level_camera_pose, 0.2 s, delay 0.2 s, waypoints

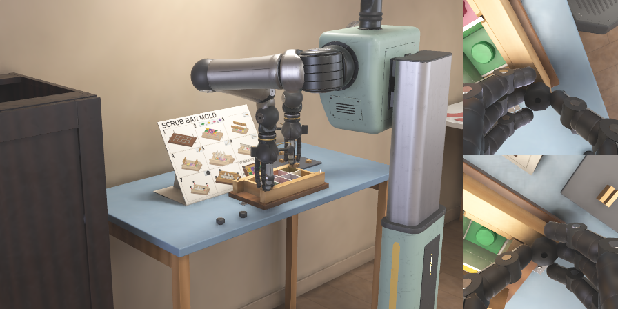R 221 717 2361, 1 100 0, 19 0 98, 21, tips 0 -17 143, 23 12 144, 0 22 146, -23 12 144. L 112 717 2073, 0 100 0, 20 0 -98, 21, tips 0 18 144, 23 -14 145, 0 -22 147, -23 -13 145. Base. Camera 1638, 0 28 96, 100 1 0
R555679840501600500519500598021t500500500i500500500m500500500r500500500 L528679768500600500520500402021t500500500i500500500m500500500r500500500 B500500500

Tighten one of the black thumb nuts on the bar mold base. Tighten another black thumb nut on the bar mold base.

R555679841501600499584500554006t500515494i500496499m500484496r500494499 L528679769500600501444501417006t500492497i500500501m500512497
